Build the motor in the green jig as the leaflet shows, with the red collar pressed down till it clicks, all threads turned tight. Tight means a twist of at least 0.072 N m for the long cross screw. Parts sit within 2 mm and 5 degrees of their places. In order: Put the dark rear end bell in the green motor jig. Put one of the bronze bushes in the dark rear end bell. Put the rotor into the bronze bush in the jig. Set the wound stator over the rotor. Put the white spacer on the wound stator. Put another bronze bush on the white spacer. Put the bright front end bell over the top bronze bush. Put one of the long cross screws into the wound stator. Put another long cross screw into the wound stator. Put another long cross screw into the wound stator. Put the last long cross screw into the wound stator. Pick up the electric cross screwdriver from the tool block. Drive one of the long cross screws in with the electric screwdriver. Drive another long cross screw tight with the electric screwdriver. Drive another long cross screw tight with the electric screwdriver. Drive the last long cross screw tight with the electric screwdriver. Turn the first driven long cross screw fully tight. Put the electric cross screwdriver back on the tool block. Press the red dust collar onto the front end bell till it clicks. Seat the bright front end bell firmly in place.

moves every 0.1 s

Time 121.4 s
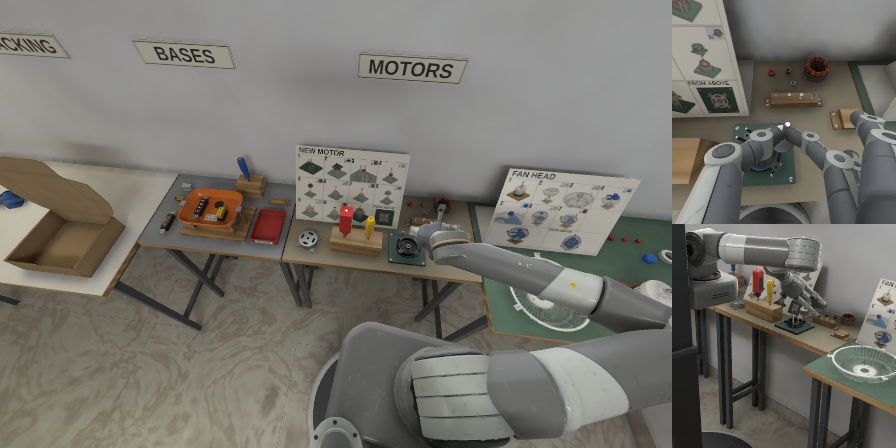C556 R579694372514575565598500479002t500486675i530595676m500511678r470598675e643612268

R471511495e497518524
R482508496500499500500
R491504498
R497501499
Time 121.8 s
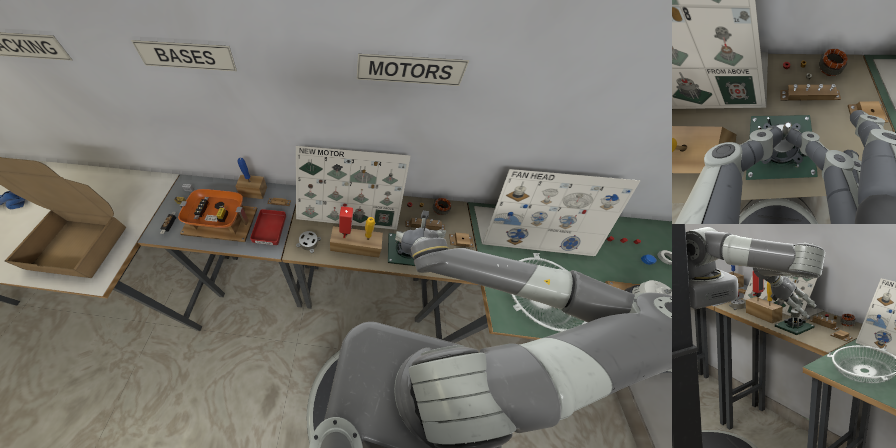C556 R570699371513575565598500480002t500486675i530595676m500511678r470598675e641618276

hold
hold
hold
hold
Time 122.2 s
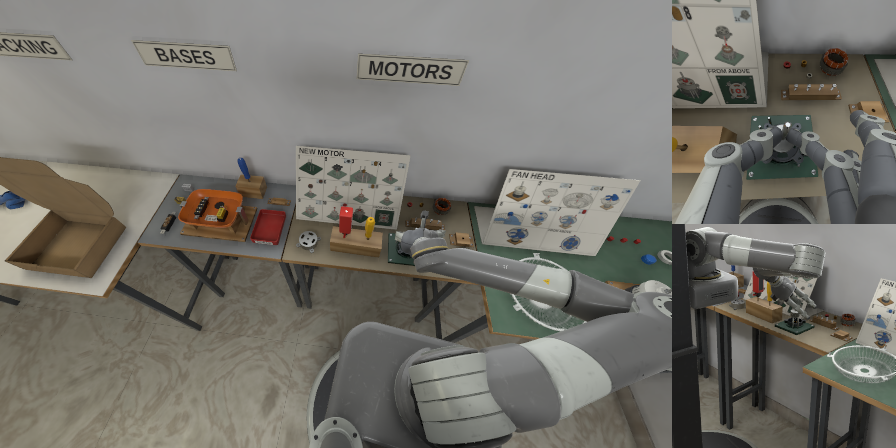C556 R570699371513575565598500480002t500486675i530595676m500511678r470598675e641618276

hold
hold
hold
R499500499500500499500
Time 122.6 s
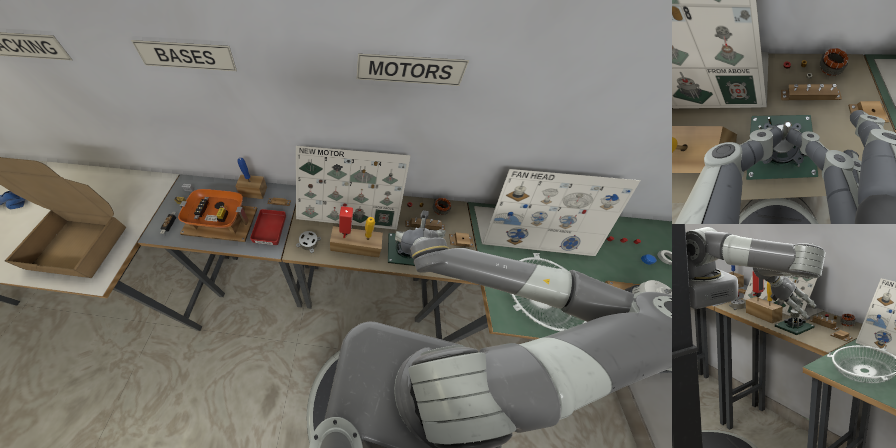C556 R570699371513575565598500480002t500486675i530595676m500511678r470598675e641618276

R499500499500500498500
R499500500500500498500
hold
R499500499500500498500
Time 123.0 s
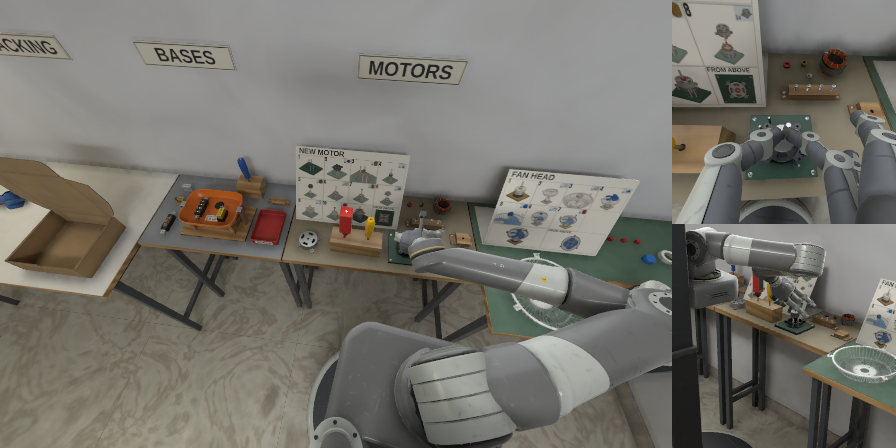C556 R570699371515575565598497480002t500486675i530595676m500511678r470598675e641618278

R499501499
R500503500
R500504500
R500504499
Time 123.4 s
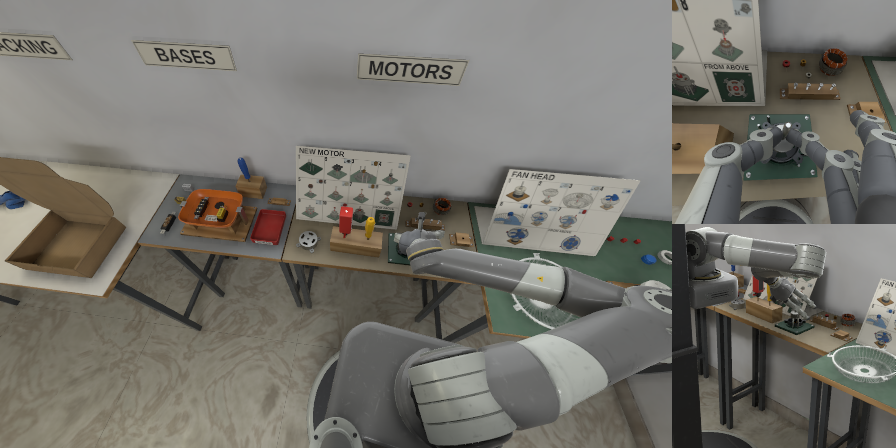C556 R570701371516574565598496481002t500486675i530595676m500511678r470598675e640619279

R500504499
R500504500
R499504500
R499504500
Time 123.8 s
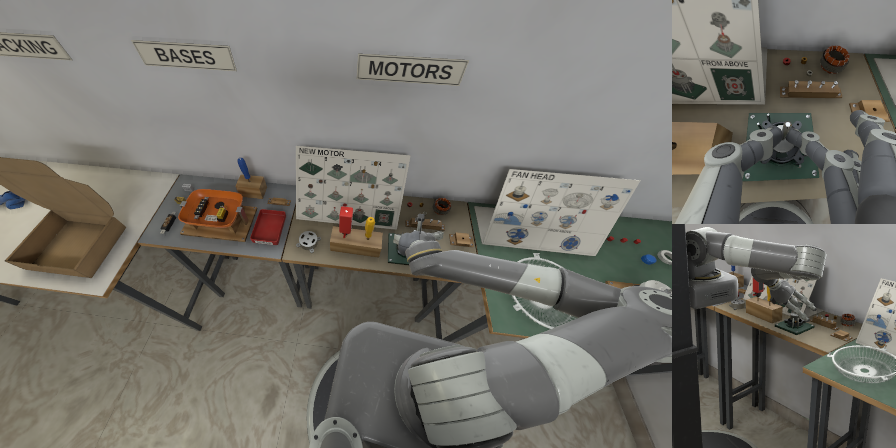C556 R570703371516575565598496481002t500486675i530595676m500511678r470598675e640621279

R500504499
R500504499e501505498
R500503500e500506499
hold
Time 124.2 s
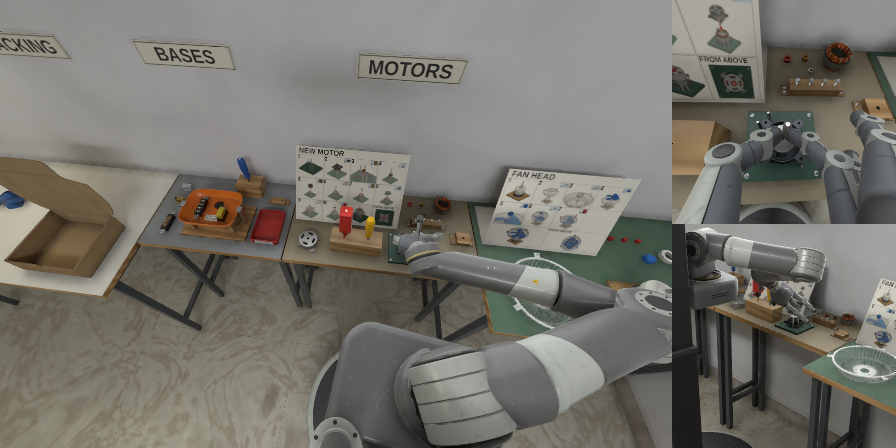C556 R570704371516574565598496481002t500486675i530595676m500511678r470598675e640622279

hold
Rt500508497m500487495r500499500
R501499500t500503499m500496498
Rt500499500m500501500r500501500
R500498500t500498500m500502500r500501500
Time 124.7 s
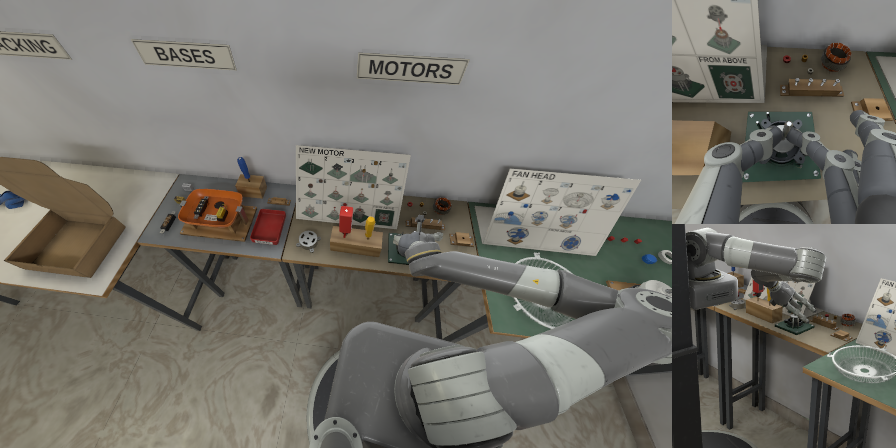C556 R570704371516574565598496481004t500485676i530595676m500513678r470597676e640622279

R500497500t500496500m500502500
R500495500t500496500m500503500
R500490500t500491500i500514493m500508500r500513492
R500486500t500493500i500517491r500519488
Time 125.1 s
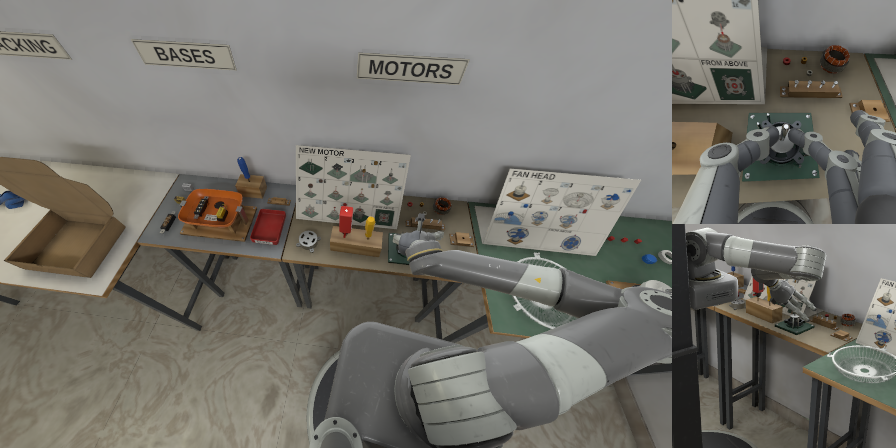C556 R570701371516574565598496481013t500480676i530598675m500517678r470600674e640620279

R499483499i500517490r500520487e501488499
R500482500i500516489r500514489
R500486500i500513490m500501500r500509493
R500491500i500509493
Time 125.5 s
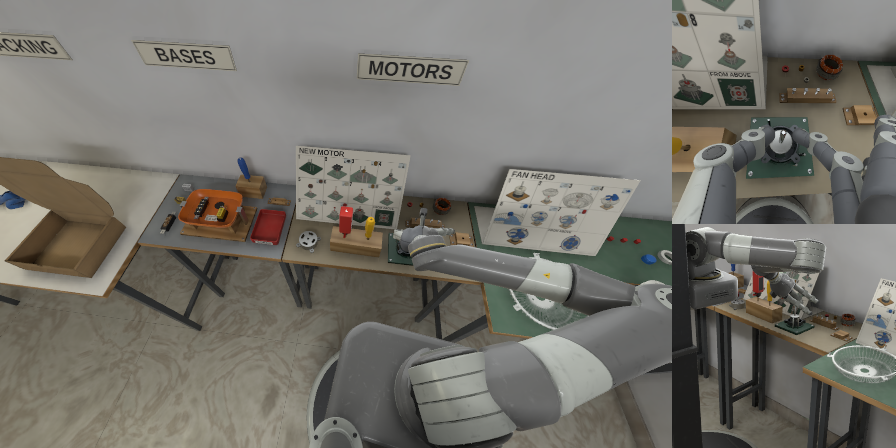C556 R570695371516574565598496480023t500476676i530620661m500522678r470621660e640614279

R500495500r500503497
Ri500502498
Rr500501499
hold
Ri500501499
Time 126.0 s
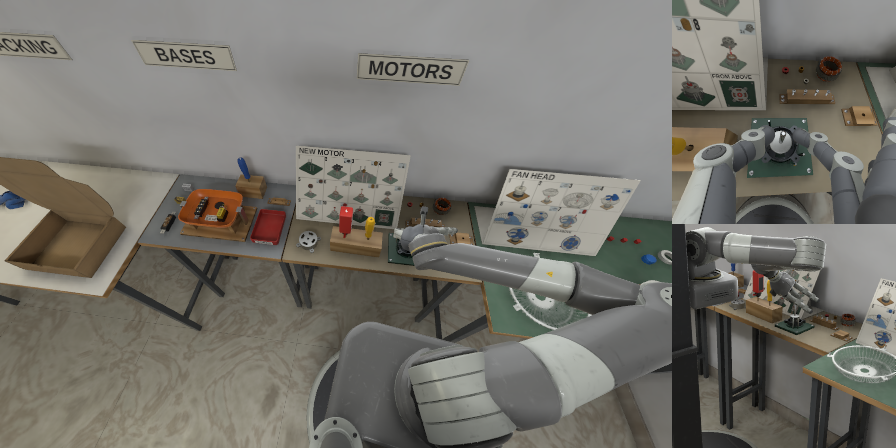C556 R570694371516574565598496481024t500475676i530624657m500522678r470625657e640613278

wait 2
Rt500496501m500504501
Rt500481506m500520505
Rt500456506m500542505
Rt500440500m500552500
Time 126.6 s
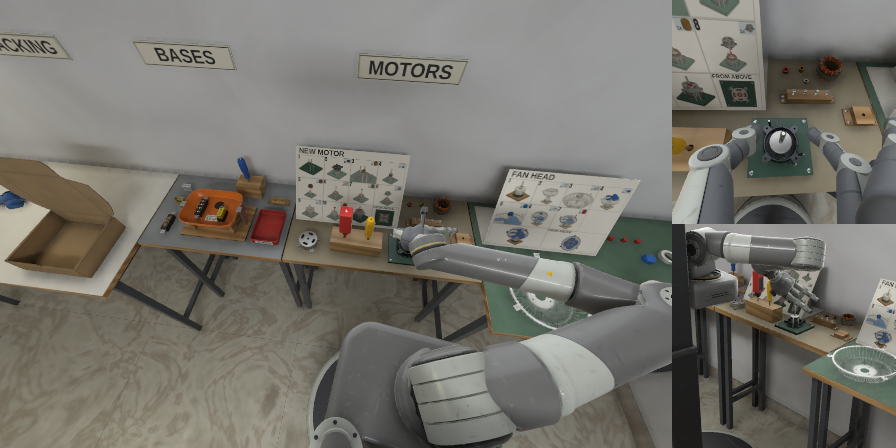C556 R570694371516574565598496481080t500449683i530624657m500552684r470625657e640613278

Rt500450495m500547495
Rm500530494
Rt500486495
hold
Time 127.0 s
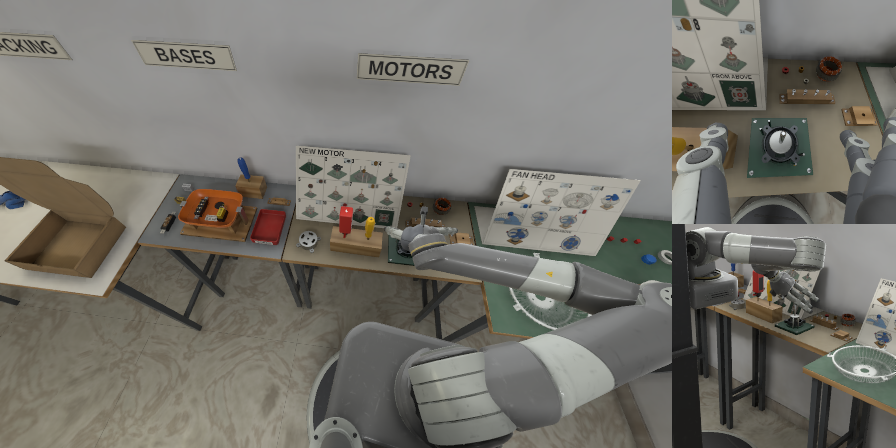C556 R570694371516574565598496481152t500409677i530624657m500590678r470625657e640613278

hold
R503501504t500507499m500492500
R507502509t500511499m500488500e501501498
R514503515499500500500t500510499m500489499e501503496
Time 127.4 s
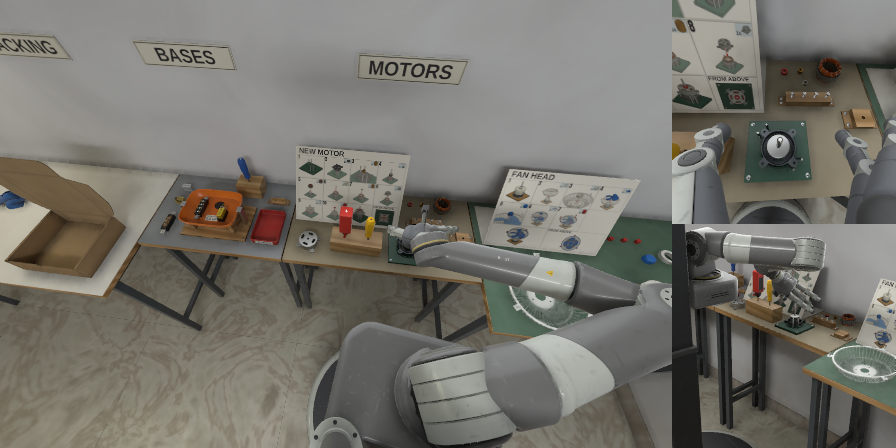C556 R572694373516575565598496481140t500417676i530624657m500580679r470625657e641613278

R520505521499500501500t500509499m500490499
R525507527t500508500m500489500
R528507531499499501500t500507500m500488500e500498499
R529508531t500507500m500488500e500501500
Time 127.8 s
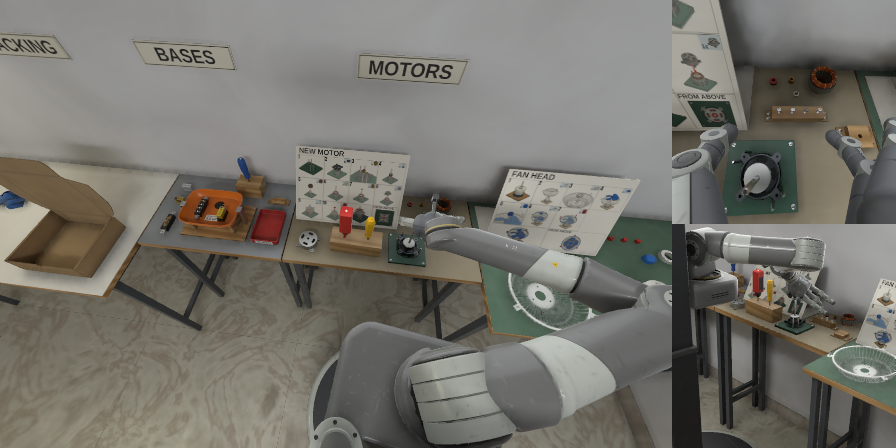C556 R583697386515576563598497481117t500426676i530624657m500566678r470625657e641613277

R529508531499500501500t500507500m500488500e499501504
R529508532499500501500t500507499m500489500e498503507
R529508532499499501500t500508499m500495500e497502509
R528508532t500508499m500496500e497502510
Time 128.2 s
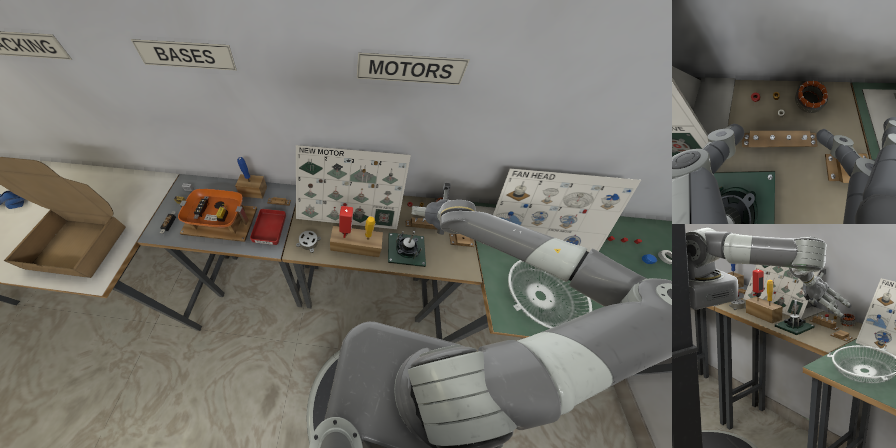C556 R596701400513577562598498482098t500435676i530624657m500556678r470625657e640613280

R529507532500500501500t500509500e496500513
R529507531499500501500t500499500e497502515
R529508531499500501500t500501501i500498502m500492500r500498502e495503514
R525507528t500502500i500501500m500499500r500501500e495503513
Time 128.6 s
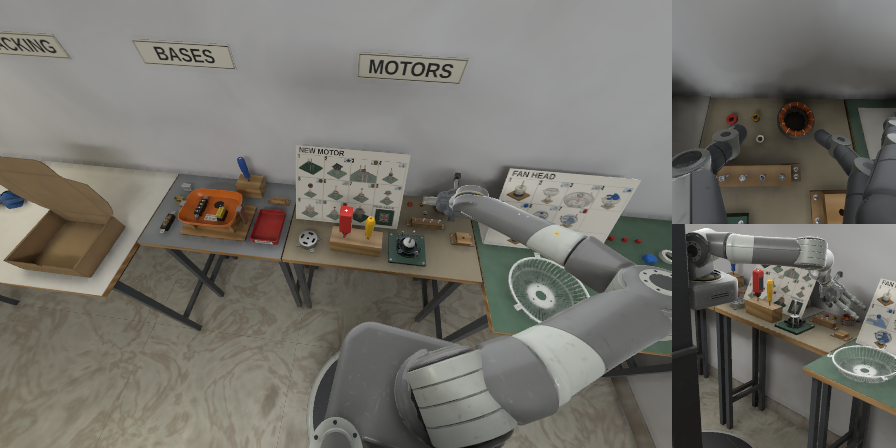C556 R609704414511579561598499482090t500437676i530624658m500551678r470624657e638613287

R522504524500500500500t500506500m500501500e495502513
R515503517t500506500e496502510
R509504510500500500500t500503500i500499501m500497500r500499501e498504505
R504502504t500505500i500497503m500490499r500497503
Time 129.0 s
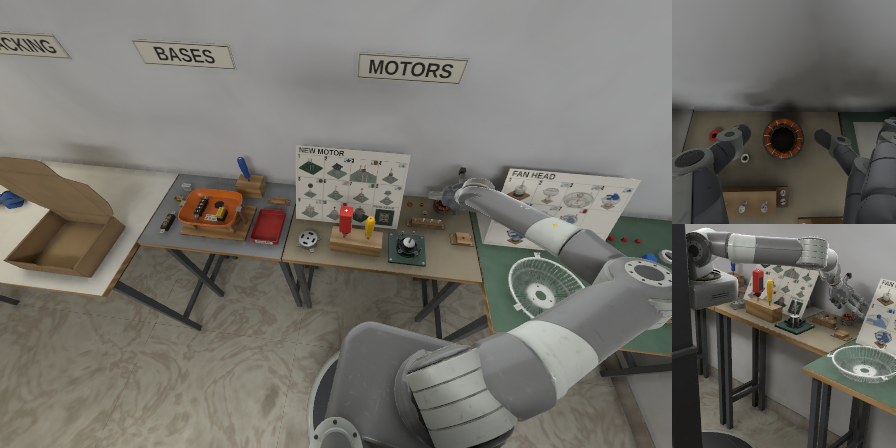C556 R615706421511579561598500483085t500443676i530624658m500551678r470624657e636615291

R501499501500500500500t500501500i500500499m500499500r500500499
Rt500501500i500501499m500505500r500501499
hold
hold
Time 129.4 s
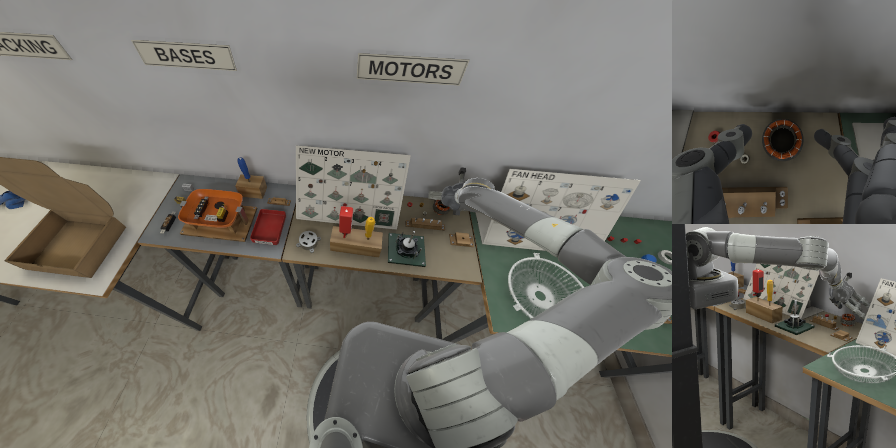C556 R615706421511579561598500483085t500444676i530625657m500553678r470625657e636615291

hold
hold
R500503500
R500507500
R500512500
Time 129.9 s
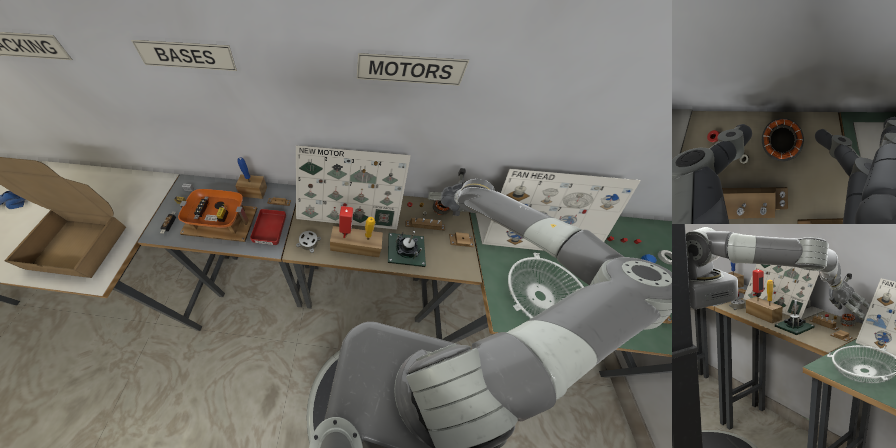C556 R615708421511579561598500483086t500444676i530625657m500553678r470625657e636616292

R501516500
R500518499e500515499
R500518500
R500515500
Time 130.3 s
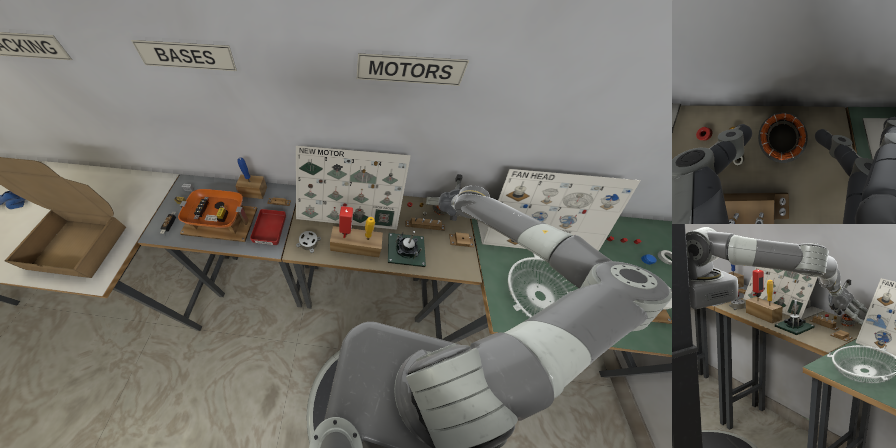C556 R615715421511579560598500483086t500444676i530625657m500553678r470625657e635622292

R500510500
R499507500
R500504500
hold
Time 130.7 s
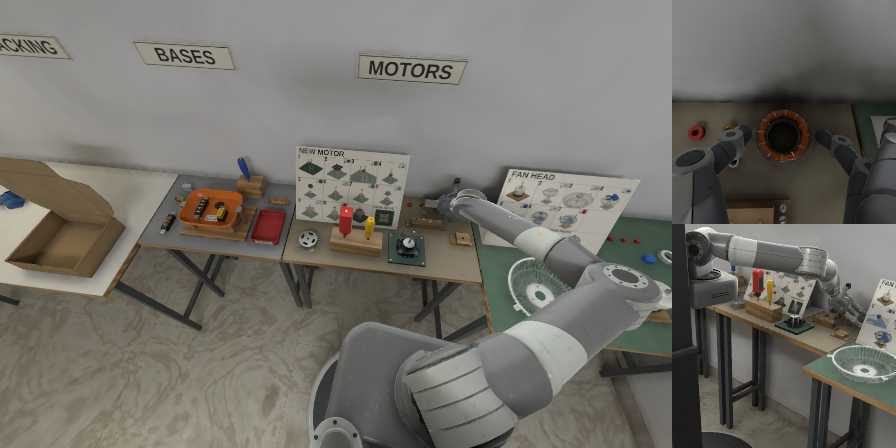C556 R615719421511579561598500483086t500444676i530625657m500553678r470625657e635624293

hold
hold
Rt500505500m500495500
hold
Rt500505500m500495500
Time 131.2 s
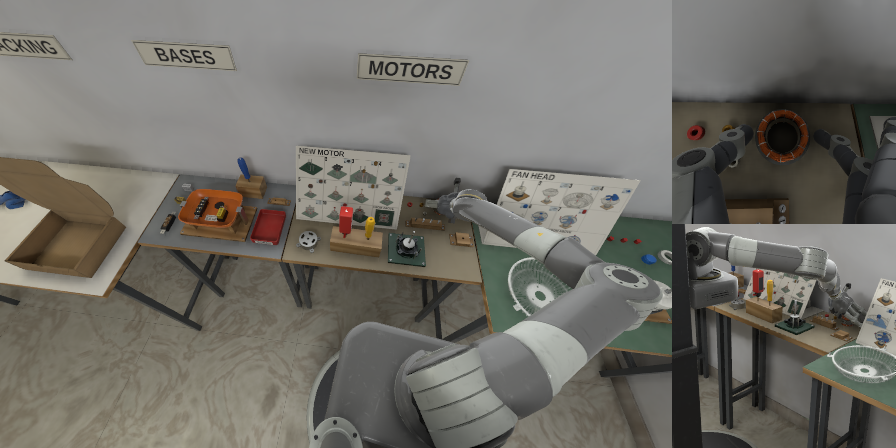C556 R615719421511579561598500483080t500447676i530625657m500550678r470625657e635624293

Rt500505499m500495498
Rt500505497m500495496
Rt500505496m500493493
Rt500501500m500495492
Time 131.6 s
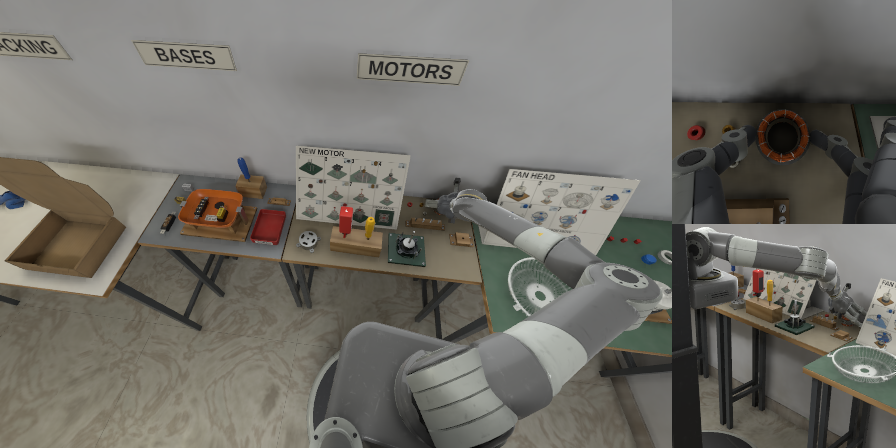C556 R615719421511579561598500483069t500452674i530625657m500544674r470625657e635624293

Rt500503500m500497500
Rt500509500i500496503m500490502r500496503
Rt500515498i500493506m500482501r500493506
Rt500516497i500493506m500479497r500493506
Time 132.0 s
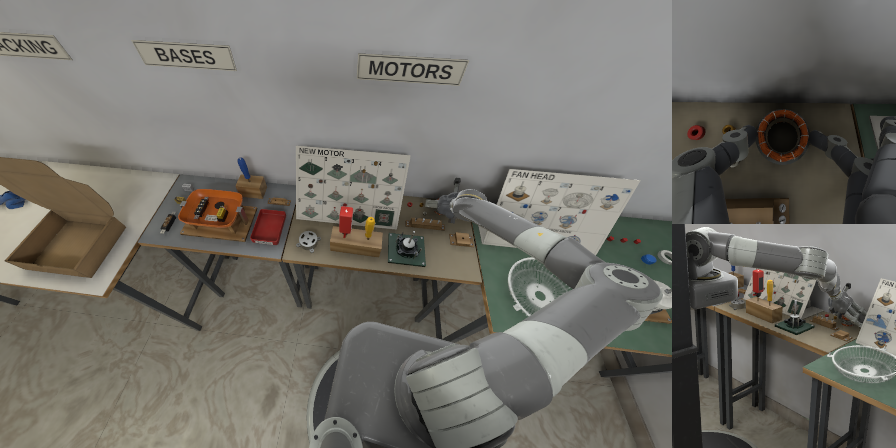C556 R615719421511579561598500483066t500453674i530621660m500542674r470621660e635624293

R500500500500500501500t500516497i500492506r500492506
R500499500i500492506r500492506
R500496500i500492506r500492506
R499490499i500492505r500492505
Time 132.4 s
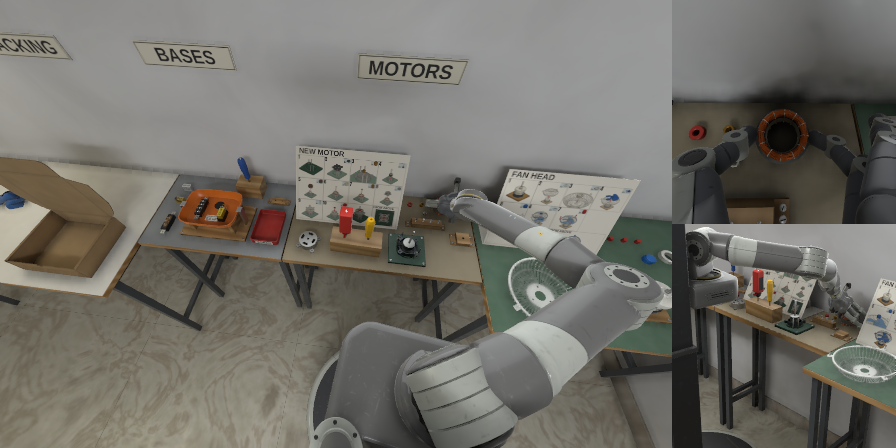C556 R615718420511579560598500483066t500453674i530612667m500542674r470612667e635623293

R498482497i500492505r500492505e503490495
R494474493i500493504r500492505e504485493
R488468488i500493504r500492504e505480490
R481465482
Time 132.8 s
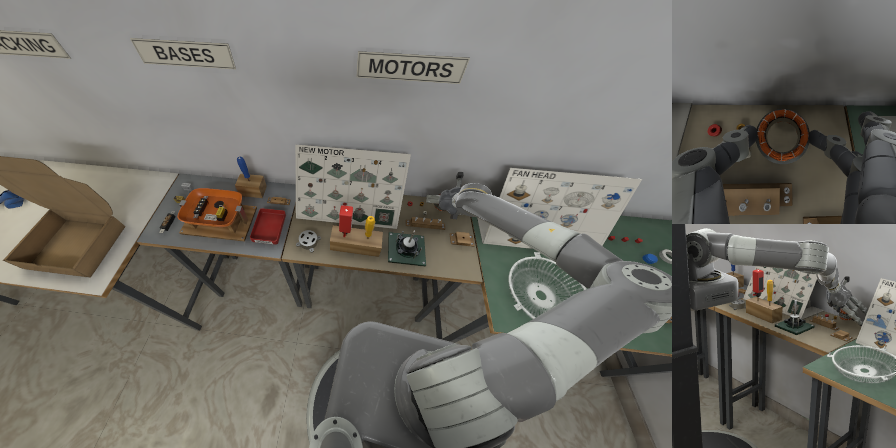C556 R613709418510579561598500483066t500453674i530604672m500542674r470603672e637616289

R475465476
R471468473i500497501r500496502e503478487
R469467473500500500500
R469469471i500497501r500496501
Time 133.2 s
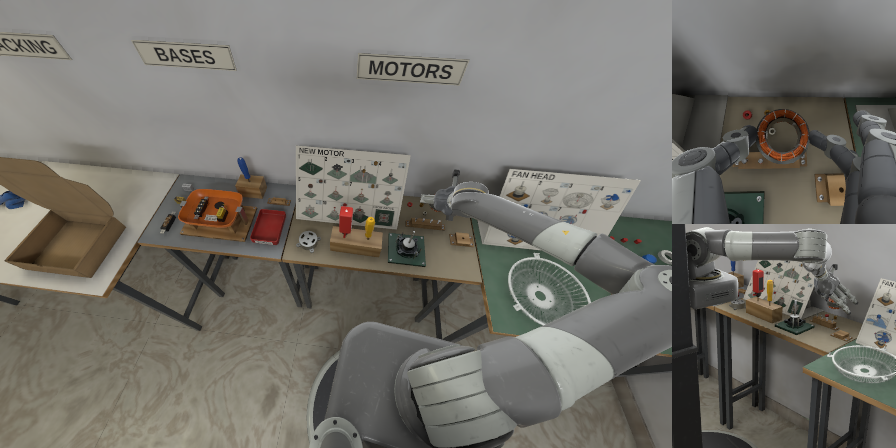C556 R600694406511579561598500482066t500453674i530598675m500542674r470596676e638606283

R468471470500501500500i500497501e500475489
R467476467e498480492
R468480465e498480491
R469484463e499481489
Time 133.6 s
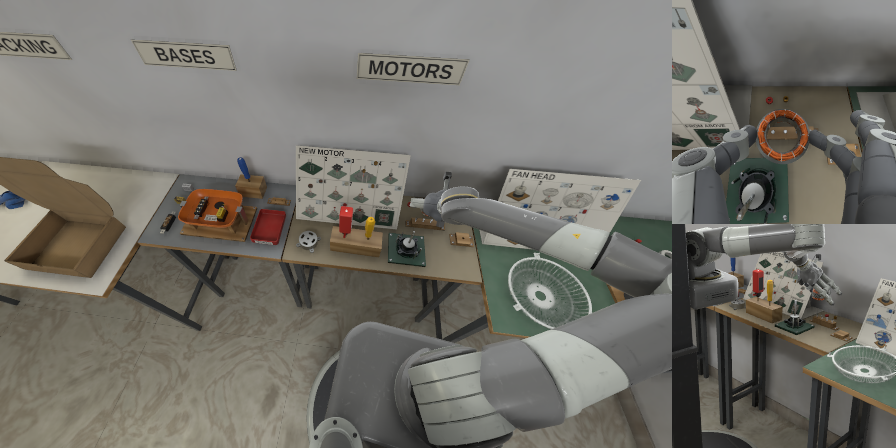C556 R586683392512578561598500481066t500453674i530595676m500542674r470594676e638596279

R469488460e499485490
R471494461e498490494
R476503466e499497498
R482516475e500510505
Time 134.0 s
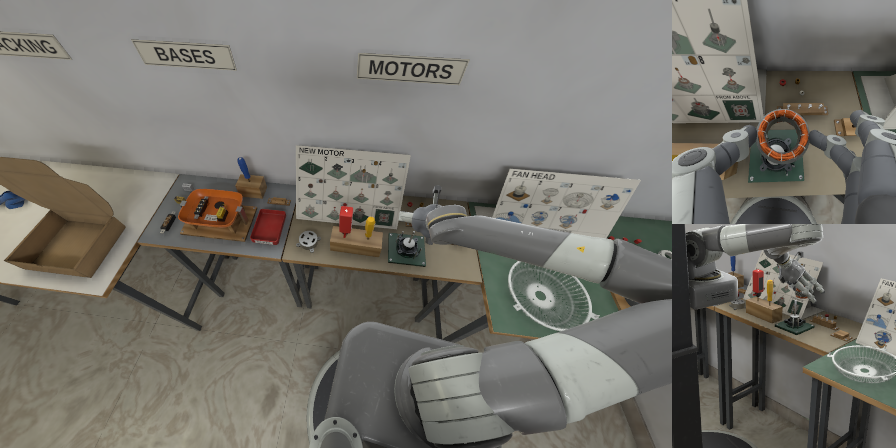C556 R574681376512578561598500481066t500453674i530595676m500542674r470594676e638592276

R488529484e502523510
R493535491e502531510
R497536496e502532508
R499530499e502526506
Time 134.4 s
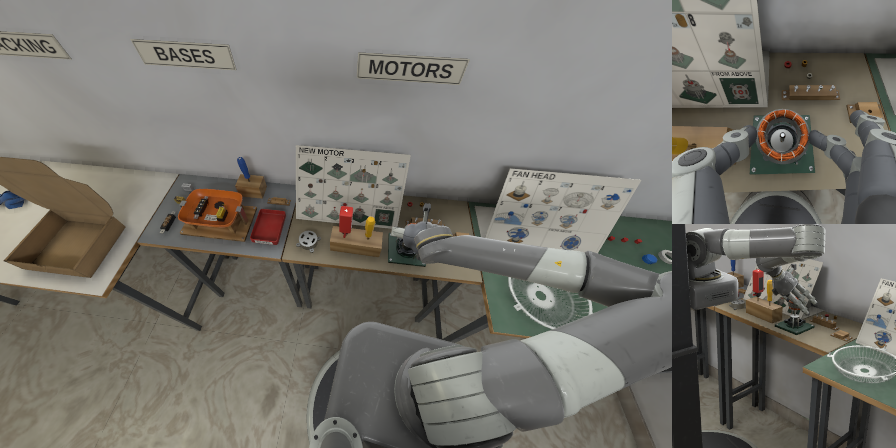C556 R570696371511579561598500481066t500453674i530595676m500542674r470594676e639604280

R500519499e500517504
R500509499500501500500e500510502
hold
hold
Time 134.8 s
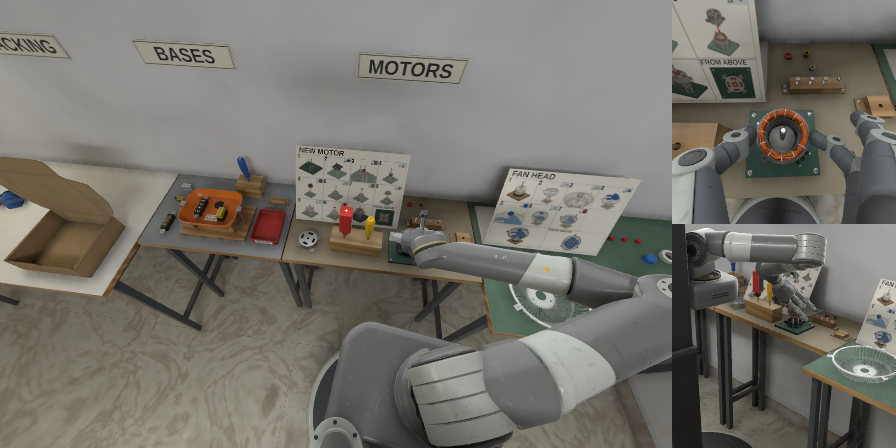C556 R570702371512579561598500481066t500453674i530595676m500542674r470594676e640610281

hold
hold
R500499500
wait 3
R500499499
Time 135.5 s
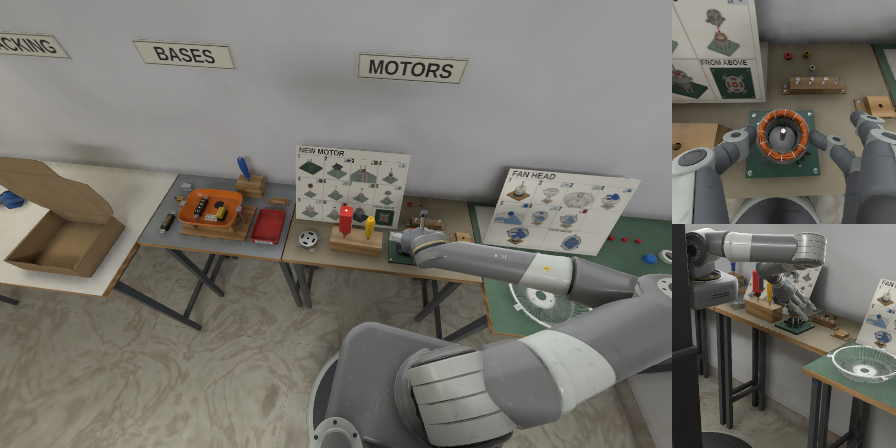C556 R570702371512579561598500481066t500453674i530595676m500542674r470594676e640610281

R500500498
R500501498501500500500
R500503499
R500504499
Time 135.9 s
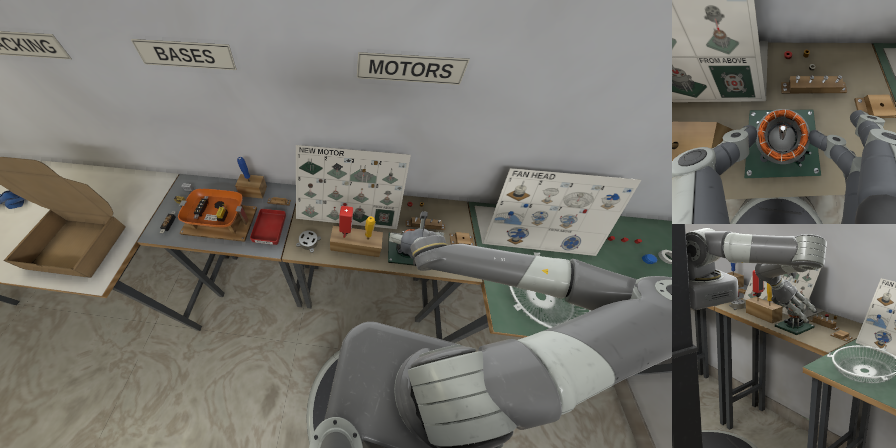C556 R570703371512578561598500481066t500453674i530595676m500542674r470594676e640611280

R500504499
R500503499
R500503500
R499504500
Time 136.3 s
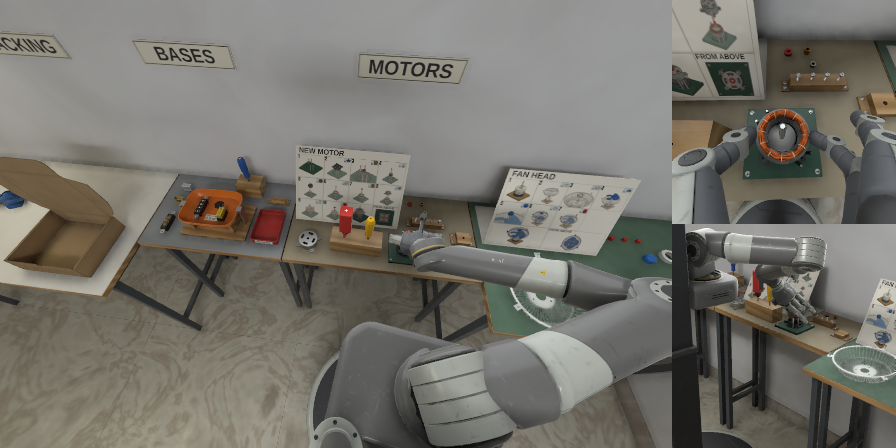C556 R570705371512578561598500481066t500453674i530595676m500542674r470594676e640613281

R499504499
R500503499
R500503499
R500504500
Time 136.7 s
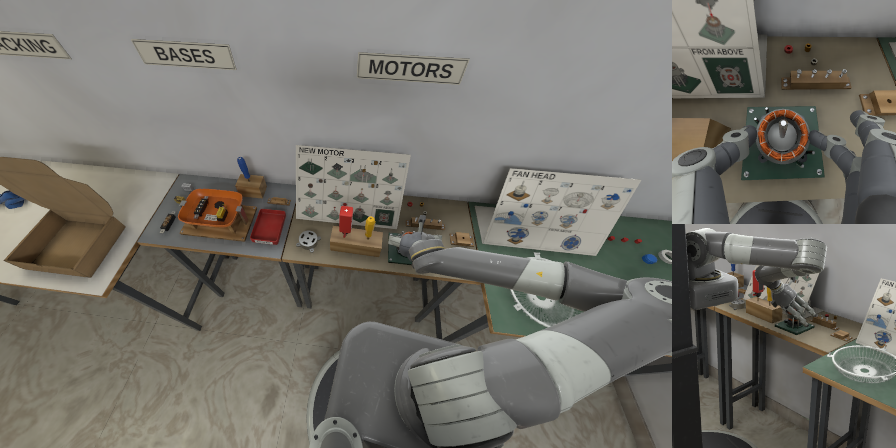C556 R570708371512578561598500481066t500453674i530595676m500542674r470594676e640614281

R500504500
R500503500
R500503499e500505500
R500504499e500506500
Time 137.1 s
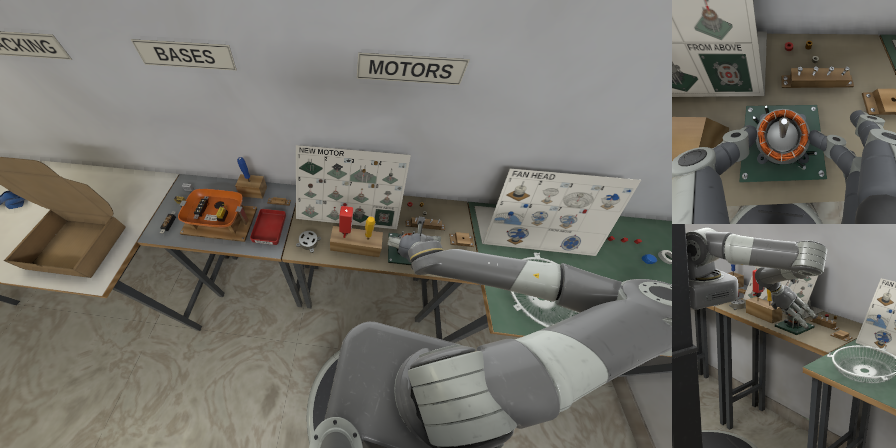C556 R570710371512578561598500481066t500453674i530595676m500542674r470594676e640617281

R500504499
R500504499
R500503500
R500502500
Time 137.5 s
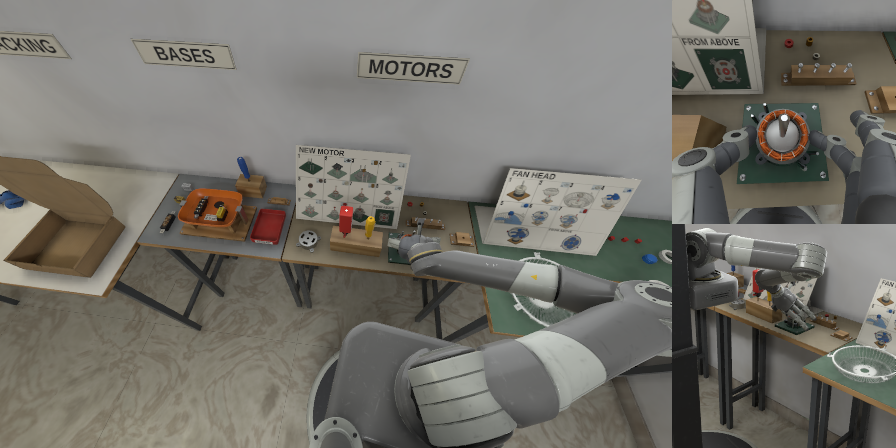C556 R570712371512578561598500481066t500453674i530595676m500542674r470594676e640618281

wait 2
Rt500508499m500490498
Rt500499500m500499500
Rt500498502m500501503
R500498500t500498502m500502504
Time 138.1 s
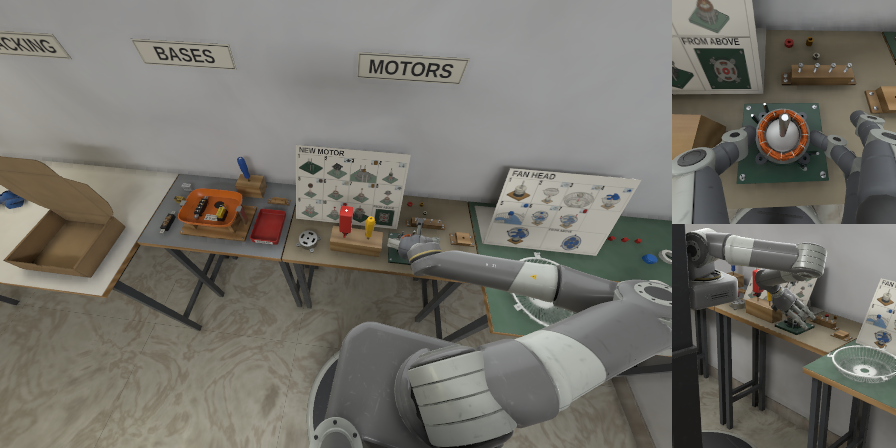C556 R570712371512578561598500481069t500451675i530595676m500544675r470594676e640618282

R500495500t500497501m500503503
R500491500t500494500i500508496m500506501r500509496
R500484500t500494500i500517491m500506500r500519490e501488497
R500478500t500496500i500517490m500505500e501484496
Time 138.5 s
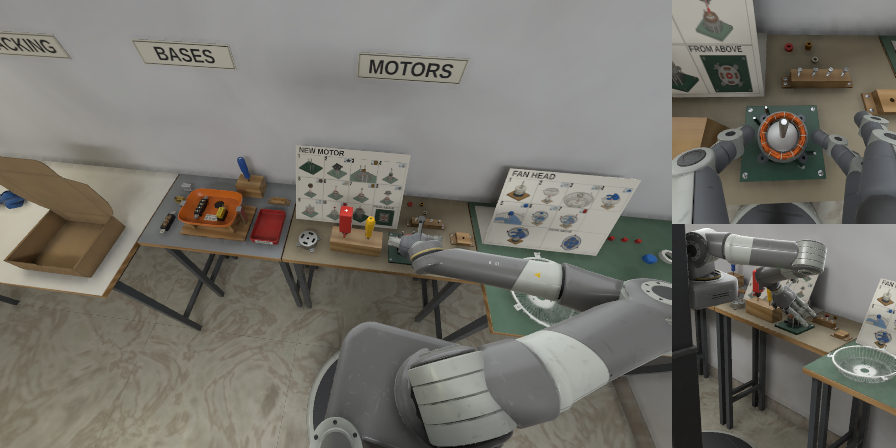C556 R570708371512578561598500481079t500447676i530603672m500549678r470603672e640615281

R500475500t500499500i500516489m500503500r500518488e500479497
R499476500i500514490r500512491e499479498
R500482500r500510492e499483498
R501489500i500506495r500506495e500491497
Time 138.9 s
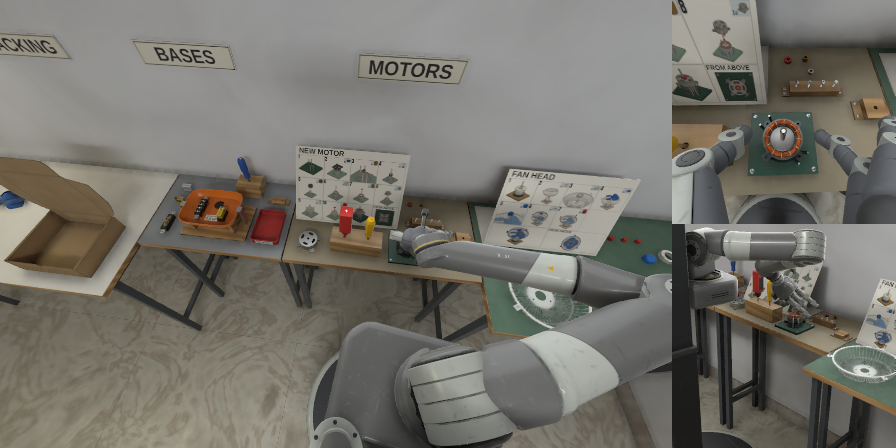C556 R570698371512578561598500481083t500445676i530622659m500552678r470621660e640607280

R500495500
Ri500502498
Ri500504496
hold
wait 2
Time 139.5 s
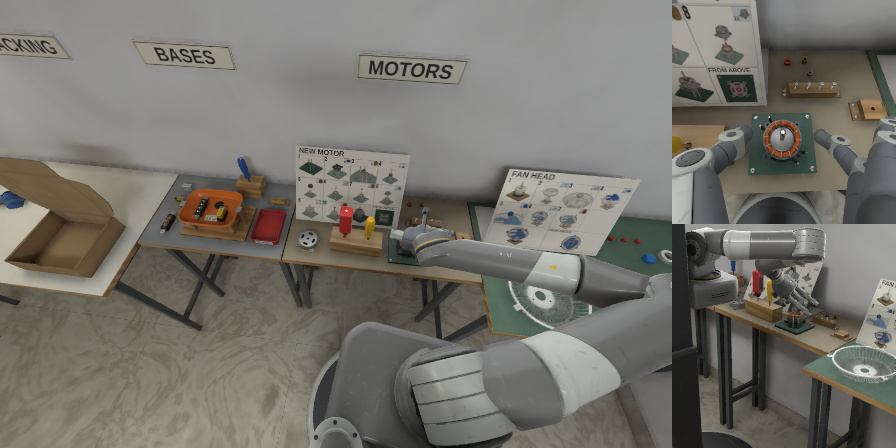C556 R570697371512578561598500481083t500446676i530622659m500552678r470624657e640606279

hold
R503500505499500500500t500509496i500503497m500491496
R507501512499499500500t500512490m500488490
R512502521498498499500t500512488m500487486
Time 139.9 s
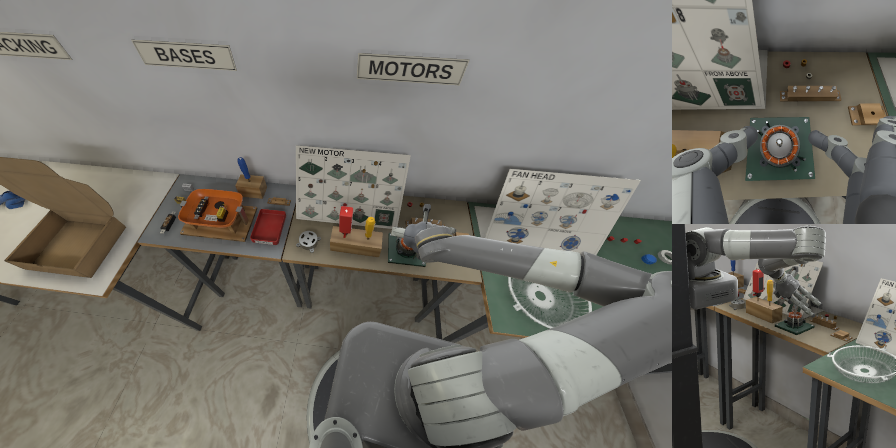C556 R572697374511579560598500482062t500455670i530621660m500541671r470624657e639605280

R517503529497498499500t500513486i500503497m500488487e496493509
R521505537496498499500t500510490m500489492e495495513
R524507541495498498500t500507494m500490496e492496520
R525511542495497498500t500503498e492500521
